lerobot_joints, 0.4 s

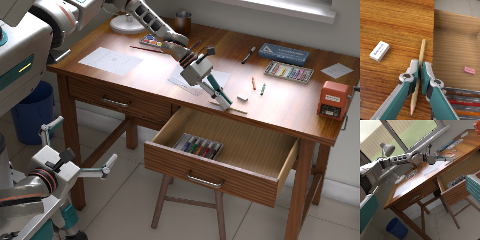R joints 48 28 -6 122 -95 90 -38, 499 -97 1007, -4 100 -7, 91 1 -41, 144. L joints 91 96 -91 117 -141 31 37, 620 551 770, 76 -4 -65, -5 -100 0, 8. Torso joints 144. Camera 1147 -1016 1823, -33 75 -57, 91 42 2
{"right_j1.pos": 47.9, "right_j2.pos": 28.3, "right_j3.pos": -6.2, "right_j4.pos": 122.1, "right_j5.pos": -95.0, "right_j6.pos": 89.5, "right_j7.pos": -37.7, "right_grip.pos": 100, "left_j1.pos": 90.9, "left_j2.pos": 95.7, "left_j3.pos": -91.3, "left_j4.pos": 117.0, "left_j5.pos": -140.7, "left_j6.pos": 31.2, "left_j7.pos": 36.7, "left_grip.pos": 5, "t1.pos": 144.5}

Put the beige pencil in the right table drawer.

{"right_j1.pos": 47.8, "right_j2.pos": 28.4, "right_j3.pos": -6.2, "right_j4.pos": 122.1, "right_j5.pos": -94.9, "right_j6.pos": 89.5, "right_j7.pos": -37.7, "right_grip.pos": 100, "left_j1.pos": 91.0, "left_j2.pos": 96.0, "left_j3.pos": -90.9, "left_j4.pos": 117.2, "left_j5.pos": -140.2, "left_j6.pos": 31.2, "left_j7.pos": 36.3, "left_grip.pos": 5, "t1.pos": 144.5}
